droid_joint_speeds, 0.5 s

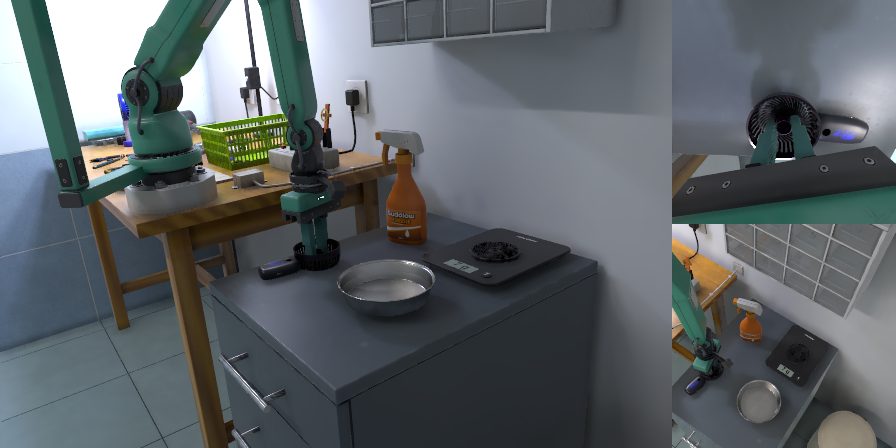R joints 7 40 135 5 -158, 296 -38 27, 0 0 -100, -49 -87 0, 20. Camera 535 -924 383, -21 93 -32, 98 19 -8

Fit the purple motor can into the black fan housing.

[0.00, 0.01, 0.00, 0.00, 0.01, 0.68]
